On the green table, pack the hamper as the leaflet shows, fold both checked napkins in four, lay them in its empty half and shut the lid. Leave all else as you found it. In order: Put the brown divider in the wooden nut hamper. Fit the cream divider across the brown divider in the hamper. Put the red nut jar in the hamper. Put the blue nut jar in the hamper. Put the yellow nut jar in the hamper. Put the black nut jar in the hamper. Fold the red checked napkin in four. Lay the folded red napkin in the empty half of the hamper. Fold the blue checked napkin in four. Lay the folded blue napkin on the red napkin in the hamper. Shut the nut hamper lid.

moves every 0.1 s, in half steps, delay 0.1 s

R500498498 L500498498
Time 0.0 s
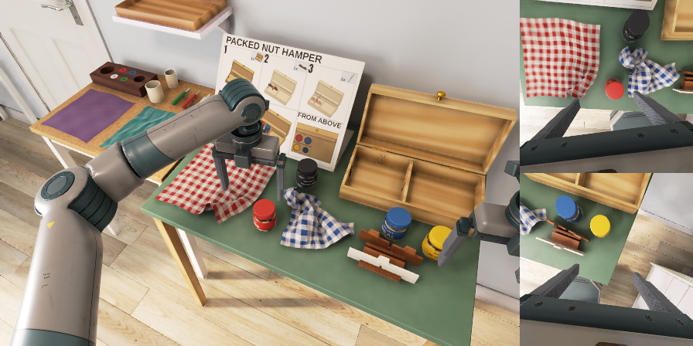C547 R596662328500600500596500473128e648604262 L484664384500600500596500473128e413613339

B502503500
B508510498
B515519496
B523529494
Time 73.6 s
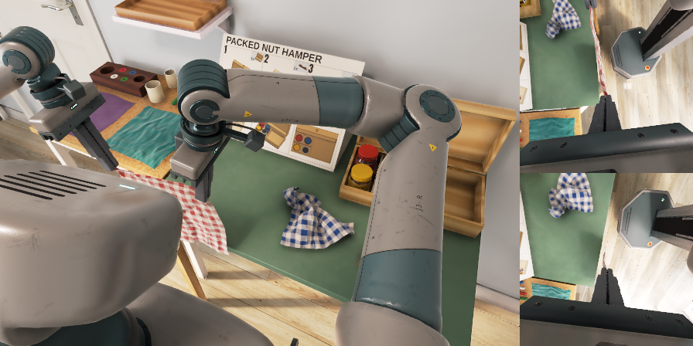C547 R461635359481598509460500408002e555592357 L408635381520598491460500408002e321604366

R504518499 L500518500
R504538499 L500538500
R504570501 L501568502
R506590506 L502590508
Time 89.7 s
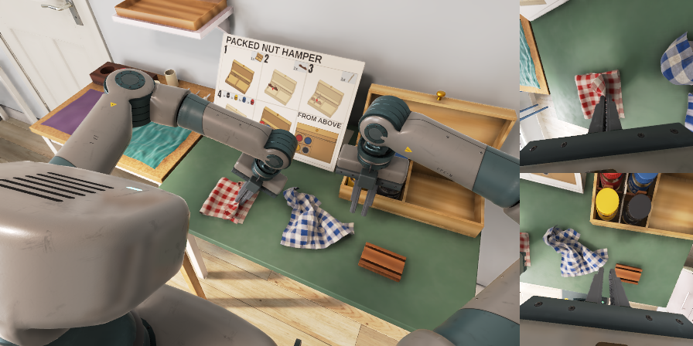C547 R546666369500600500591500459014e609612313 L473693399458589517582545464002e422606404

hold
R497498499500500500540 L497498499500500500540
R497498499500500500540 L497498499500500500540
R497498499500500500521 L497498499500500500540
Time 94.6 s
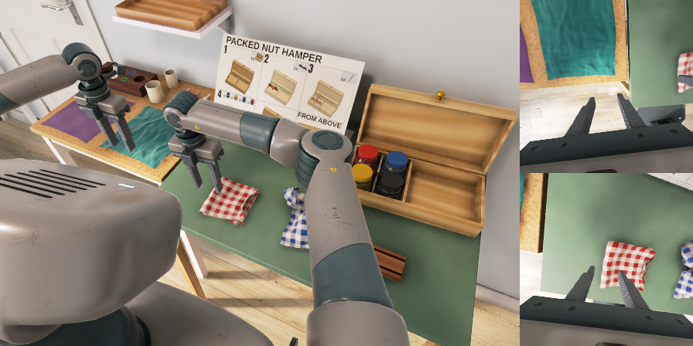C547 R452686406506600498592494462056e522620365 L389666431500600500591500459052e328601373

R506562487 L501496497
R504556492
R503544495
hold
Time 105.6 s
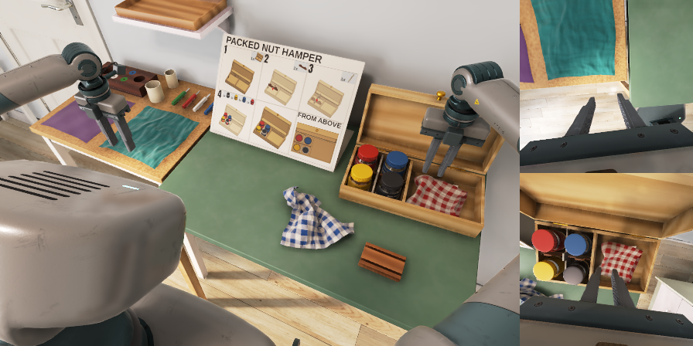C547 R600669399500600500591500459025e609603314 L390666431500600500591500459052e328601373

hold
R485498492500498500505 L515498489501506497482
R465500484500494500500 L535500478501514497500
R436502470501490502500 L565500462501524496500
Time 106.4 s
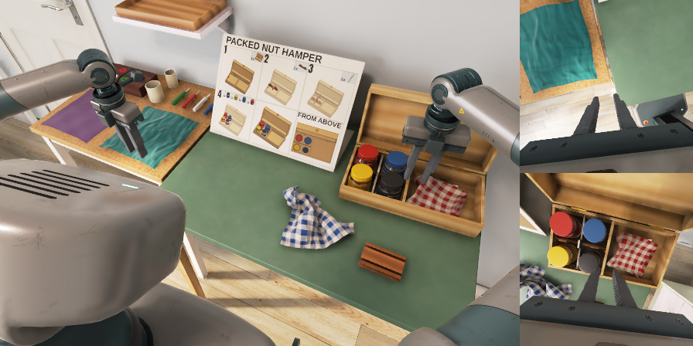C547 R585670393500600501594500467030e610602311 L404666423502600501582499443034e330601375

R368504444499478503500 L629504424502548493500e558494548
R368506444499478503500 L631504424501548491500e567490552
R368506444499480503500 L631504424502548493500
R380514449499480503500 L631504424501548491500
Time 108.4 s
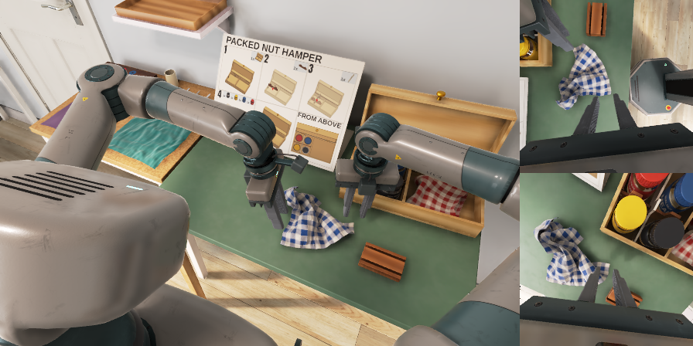C547 R548683378498600501599502487030e607608316 L502674368519598494471500404034e410603405

L508548491
L501534496
hold
L497506499
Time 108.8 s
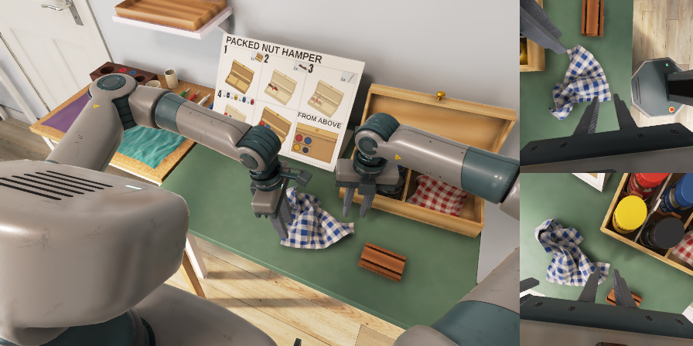C547 R548683378498600501599502487030e608608316 L504681367520598494470500405034e413609405

hold
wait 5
R496498499 L496498499
hold
hold
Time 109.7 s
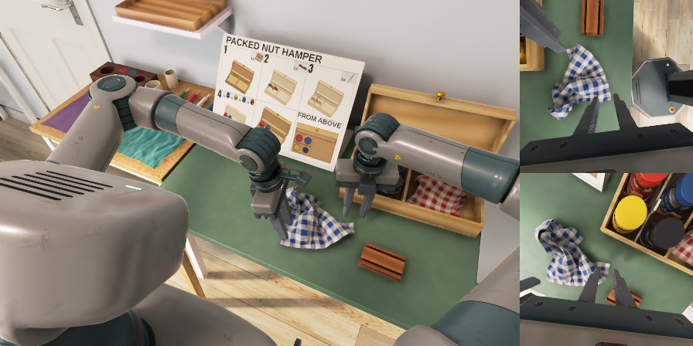C547 R547683378498600501599502487030e608608316 L504682367520598494470500405034e413609405

R496498501
L498500501
hold
hold
R497510499 L497512499e502502499
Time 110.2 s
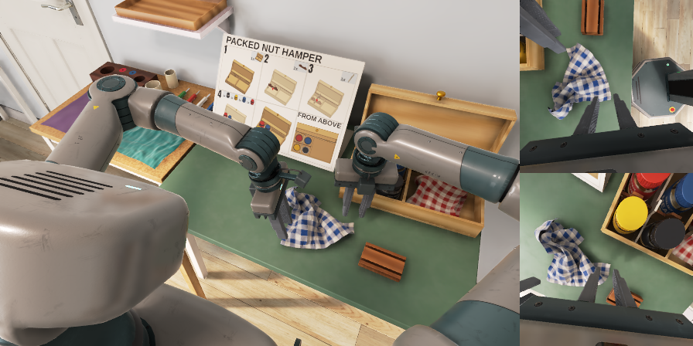C547 R547683378498600501599502487030e607608317 L504682367520598494470500405034e413610405

R497526499 L499526496
R499548498 L501548496
R499562498 L504562494
R499564498 L504564494
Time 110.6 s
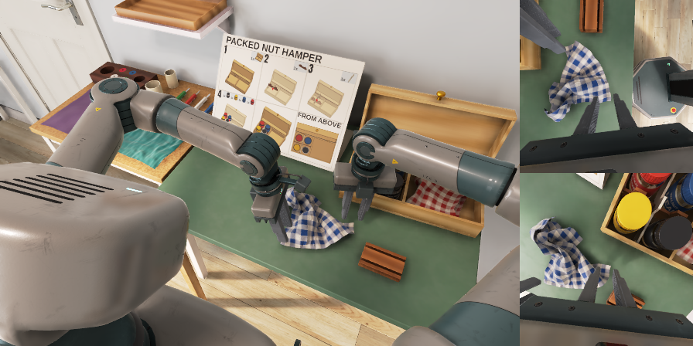C547 R547687378498600501599502487030e607610317 L504687367520598494470500405034e413611405

R497558499 L505556496
R497544499 L505542496
R497532499 L503532497
R497518499 L501518497
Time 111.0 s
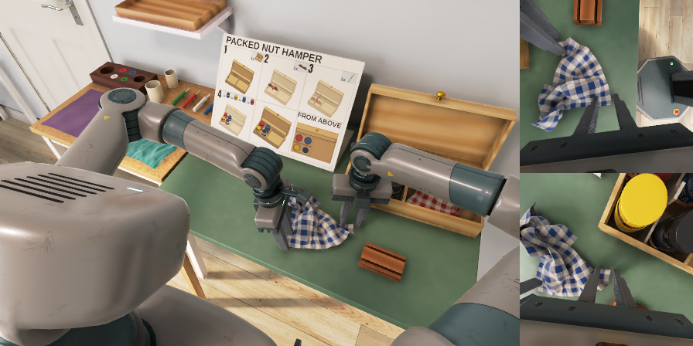C547 R547697378498600500599502487030e607616317 L505696366520598494470500405034e415617405

hold
hold
hold
R499506498500500500471 L499504498500500500466
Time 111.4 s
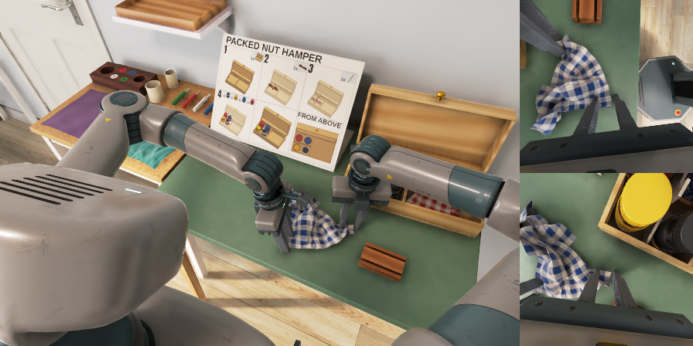C547 R547698378498600501599502487030e607617317 L505697366520598494470500405034e415619405

hold
R501506496499500498500 L497504497
L495504497
hold
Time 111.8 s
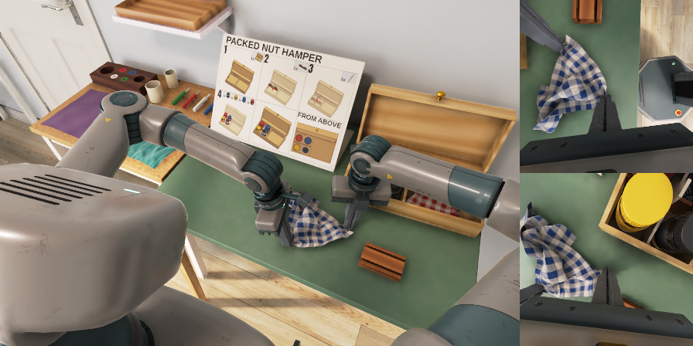C547 R547698378497600501599503488002e607617317 L505697366520598494470501405002e415619404

R501506496 L496502499
hold
R501504496
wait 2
R501486496 L496484499
R498466494e501476502 L493464498
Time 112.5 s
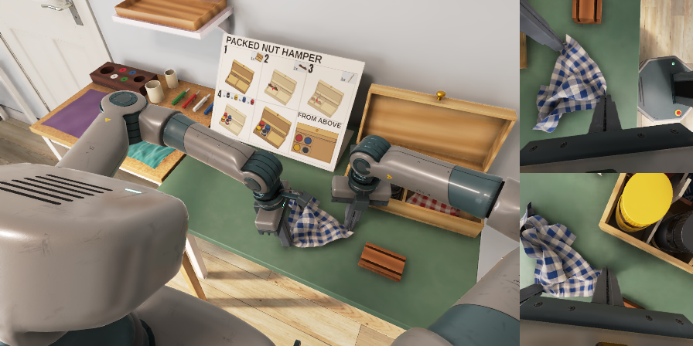C547 R547698378498600501599502487002e607617317 L505697366520598494470500405002e415619405

R489444493500508500500 L487442498
R477426488498516501500 L475426500
R462416481496530501500 L456416502500502500500
R450410476494540502500 L440412503
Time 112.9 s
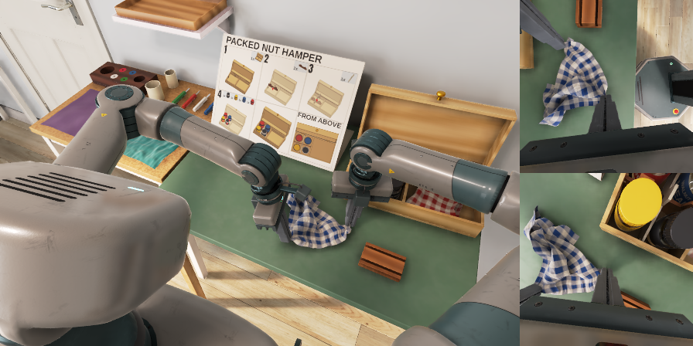C547 R546691377498600501599502484002e607613317 L504690366520598494470501405002e413614405

R443406472494548502500 L430408504498504501500
R438404470492552502500 L425408503e423434498
R437404468492554502500 L425406503e425438495
R435404469492554502500 L425406503501504502500e420434492
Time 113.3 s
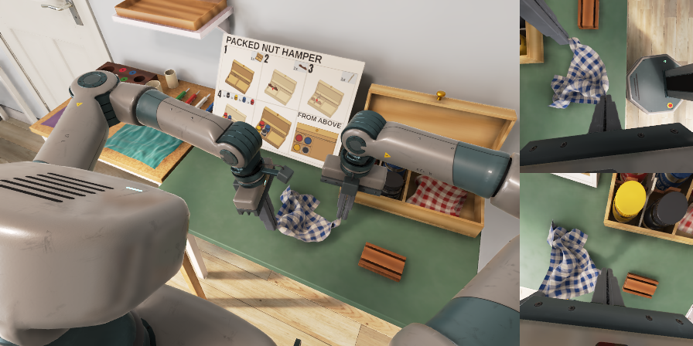C547 R538677374497600499592502461002e605606320 L494676367520598494469500405002e403605405

R438404470495554504500 L425406503
R435408469495552504500 L423410504
R433410467495552504500 L423410504500504500500
R432414465492552502500e471438522 L419416503
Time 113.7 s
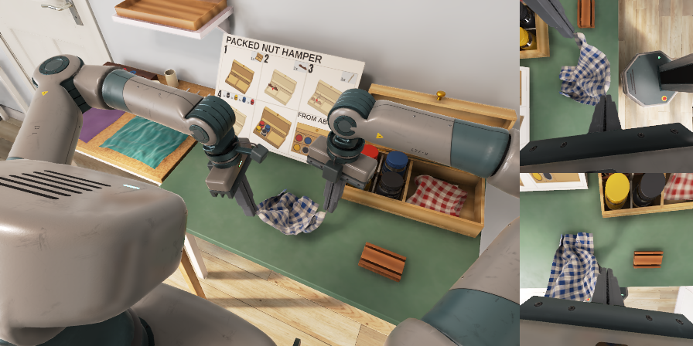C547 R528662369495600497577502436002e602597323 L482662368520598494467501405002e390595404

R429422464492554502500 L417424504498504501500
R428432465493554504500 L415432504
R432444465496554506500 L421444503
R438456470498554507500 L427454503501504502500
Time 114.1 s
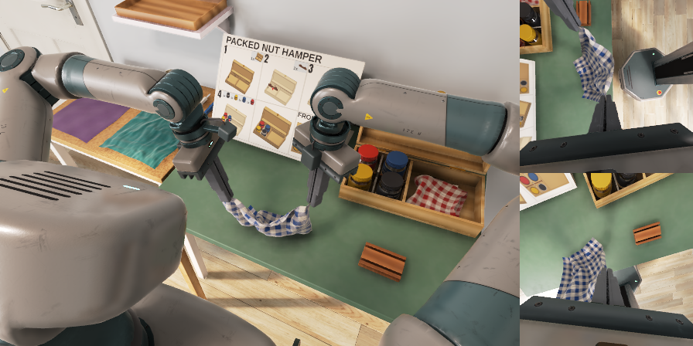C547 R517649364492600495556501417002e597587327 L469649369520598493466500406002e376589400

R443464472498552507500 L434464503
R445470472498552507500 L434470503501504502500
R443474472500552506500 L434476503
R442476470500554506500e477462507 L430478504500504500500e426502465
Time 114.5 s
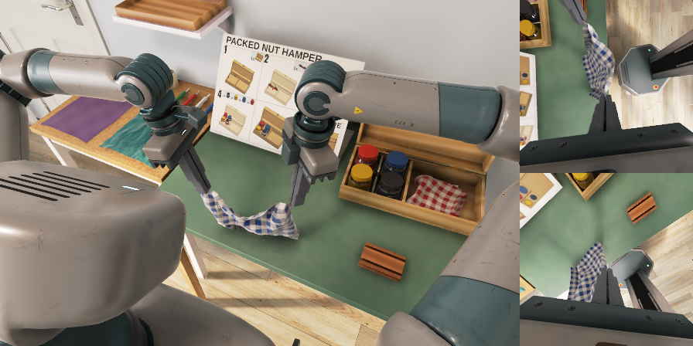C547 R508643359488599497530501405002e594581328 L458643370520598493464500407002e364587395

R440480469500554506500e475460508 L429482502e425504463
R440482469500554506500e473458509 L427482503e424506460
R440484469498554507500e470460512 L427484503500502500500e427510456
R440484469499552509500 L427484503500504500500
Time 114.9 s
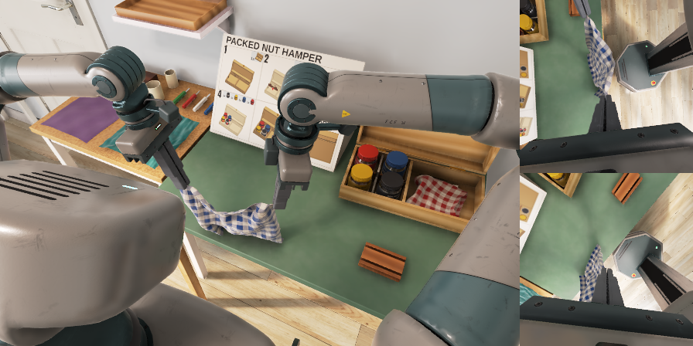C547 R498640355485599501501502400002e590574330 L447640371520598492463500407002e351588389

R442486470498550507500 L430486504
R445486472500548506500 L434488503
R455488477500540506500 L446490501501502502500
R467492481499530504500 L460492500
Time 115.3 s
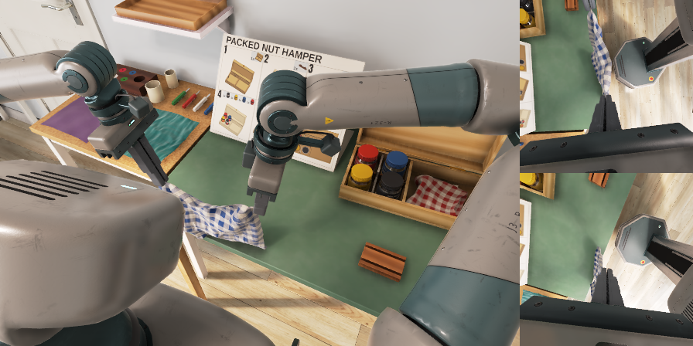C547 R489638351482598506473501404002e584567332 L436638372520598492461500408002e340590382

L479494499
R494498494501508502500
R499498496
hold
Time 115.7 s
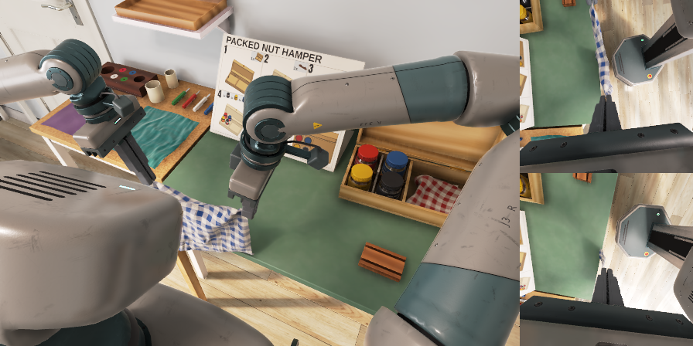C547 R485637349482598508461500408001e581564333 L430637372519598492461500408002e335591378

hold
hold
hold
hold
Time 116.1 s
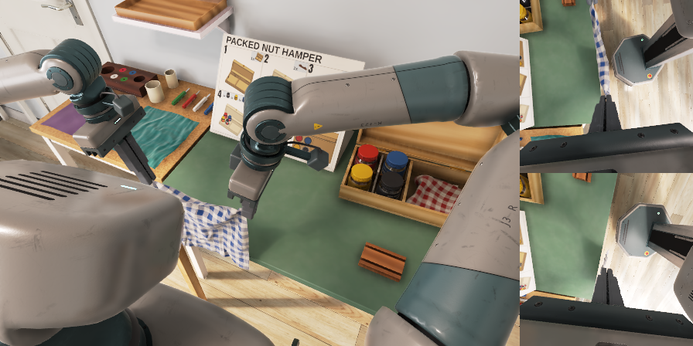C547 R484637349481598508461500408001e581564333 L430637372519598492461500408002e335591378

hold
R503500497 L505498496
R505500496
hold
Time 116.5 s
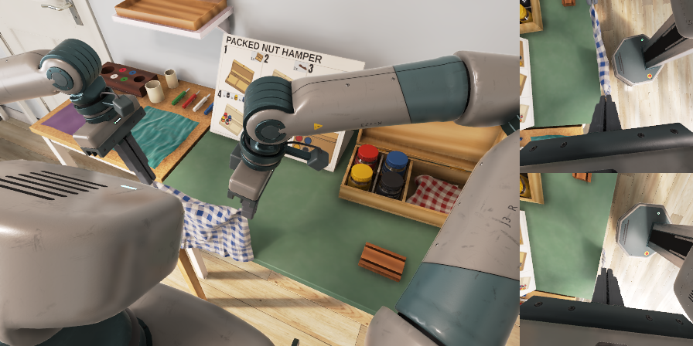C547 R484637349481598508461500408001e581564333 L431637372519598492461500408002e335591378

R503498497
hold
hold
hold
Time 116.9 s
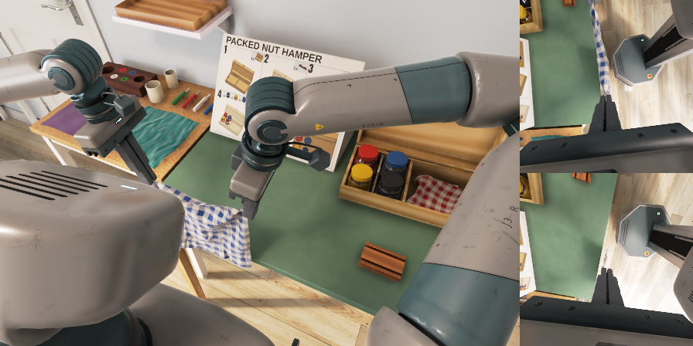C547 R485637349481598508461500408001e581564332 L431637372519598492461500408002e336591379

hold
hold
hold
hold
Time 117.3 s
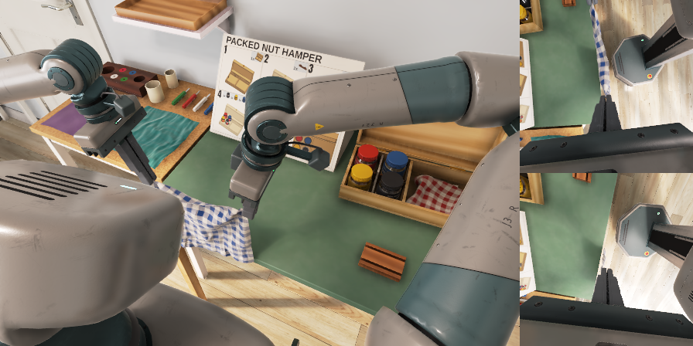C547 R485637349481598508461500408001e581564332 L431637372519598492461500408002e336591379

hold
hold
hold
hold
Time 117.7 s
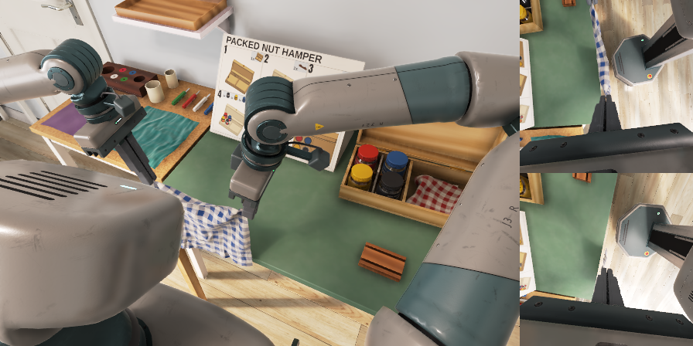C547 R485637349481598508461500408001e581564332 L431637372519598492461500408002e336591379

hold
R501516497 L501516497
R504536499 L501536497
R504568499e502538518 L500566500
R506588504 L502586508
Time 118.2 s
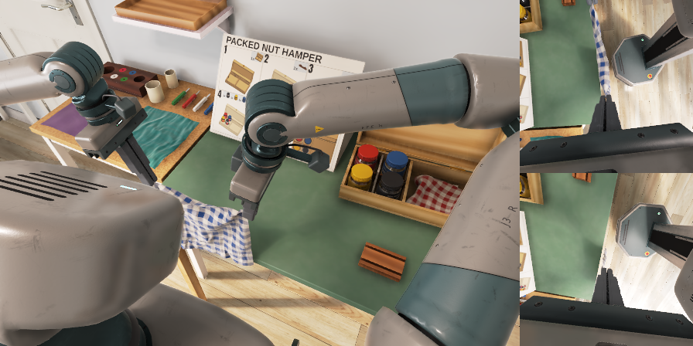C547 R485639349481598508461500408001e581565333 L431639372519598492461500408002e336592379

R514592523 L511592526
R524582547 L522582548e514536517
R536558572 L532558574
R544536591 L542534589
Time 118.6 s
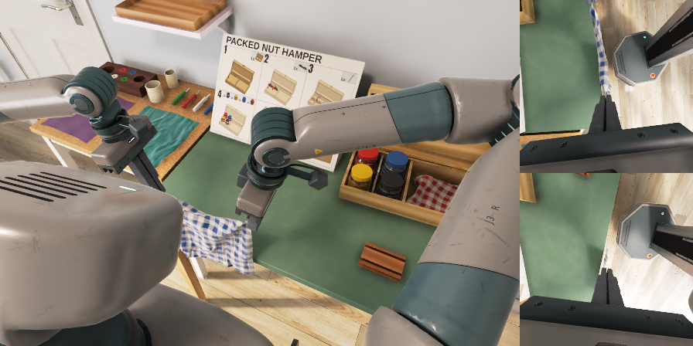C547 R486653352481598508461500408001e582574336 L432652375519598491461500408002e335598380

R547518600e522536495 L545518601
R549510604e514530498 L547510605
R549506606e510522499 L547506607
R549504606 L548502609
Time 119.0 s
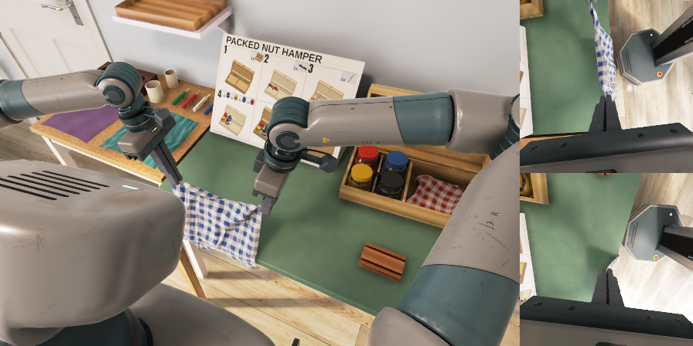C547 R493657367481598508461500408001e586581336 L439657391519598491460499408002e342600385

R549502606 L548502609
R549504606 L547502607
R549512606 L547510605
R547520605502502499500 L546518603e573508537
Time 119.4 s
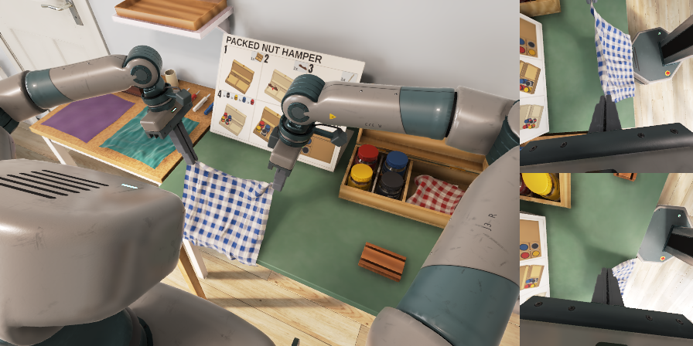C547 R501658384481598507461499408001e587585337 L446658408519598491460499408002e352601391

R545532599 L545532599e570516534
R542542589 L542542591e564518530
R534542573 L534542573502500499500
R526534553 L526534553
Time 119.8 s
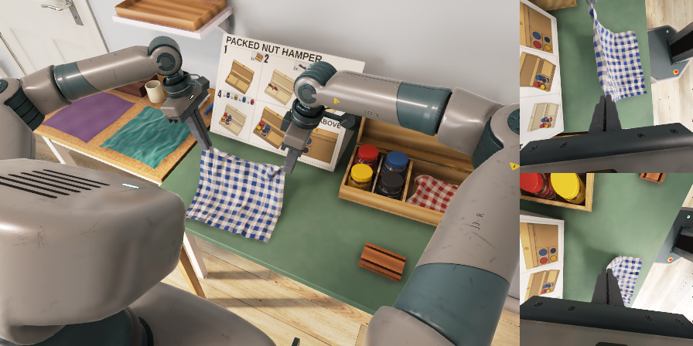C547 R508663401481598507460499408001e585590340 L453663424519598491460499408002e362603397

R514520531 L514520531
hold
hold
L502498499
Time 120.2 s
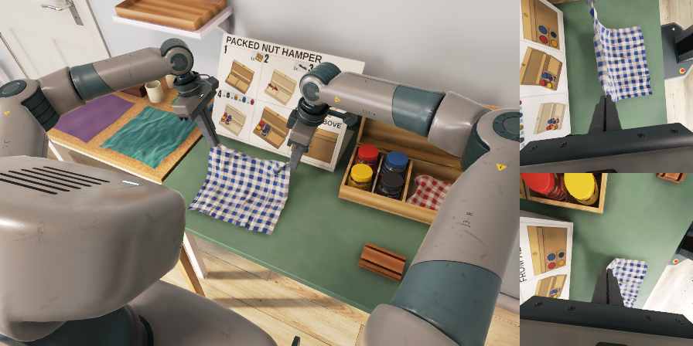C547 R511667408481598508460500408001e583593342 L456667431519598491460500408002e367605399

hold
hold
hold
R501498497
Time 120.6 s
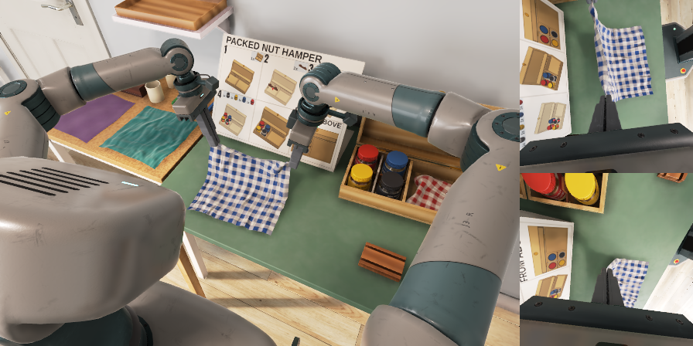C547 R511668408481598508460500408001e583593342 L456667432519598492460500408002e367605399

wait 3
R494502489504500499500 L494500487504500499500
R489506478508498498500 L486504475508498498500
R480512464515498493500 L474510460515498495500
R472516452518496492500 L464516447518498492500
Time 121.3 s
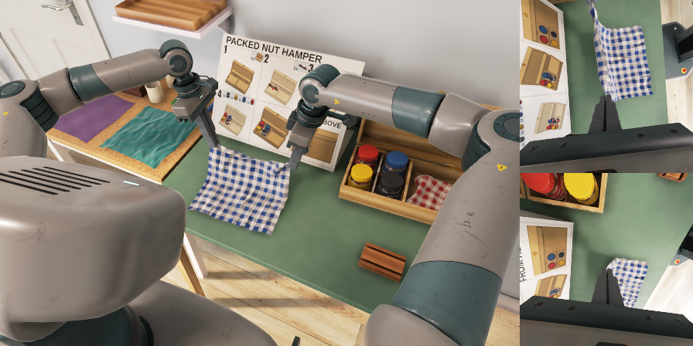C547 R510668407482598510460502408001e584593341 L456668430520598493461502408002e365606398

R467518443522496491500e506486492 L459518440522496491500
R465518444522496491500 L459518438522496489500
R469514451519496494500 L466516446518496492500e431508462
R478510463513498496500 L474510458513498494500
